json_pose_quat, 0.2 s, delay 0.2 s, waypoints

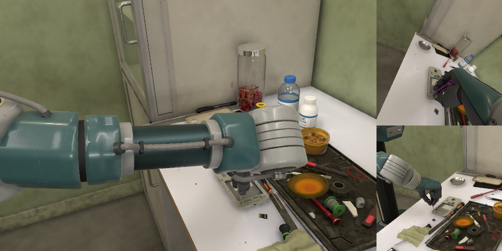R 615 -349 57, 1 14 -99, 38 92 13, 0, tips 15 40 124, 25 56 126, 6 50 124, -10 41 61, -21 40 55. Camera 398 -757 447, 26 83 -49, 94 -33 -8
{"arm": {"position": [0.615, -0.349, 0.057], "rotation": [0.009, -0.191, -0.979, -0.070], "gripper": 0.000, "thumb": [0.015, 0.040, 0.124], "index": [0.025, 0.056, 0.126], "middle": [0.006, 0.050, 0.124], "ring": [-0.010, 0.041, 0.061], "little": [-0.021, 0.040, 0.055]}}

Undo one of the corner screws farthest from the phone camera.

{"arm": {"position": [0.613, -0.349, 0.063], "rotation": [-0.007, -0.420, -0.905, -0.067], "thumb": [0.015, 0.042, 0.123], "index": [0.024, 0.053, 0.125], "middle": [0.006, 0.051, 0.125], "little": [-0.021, 0.040, 0.056]}}
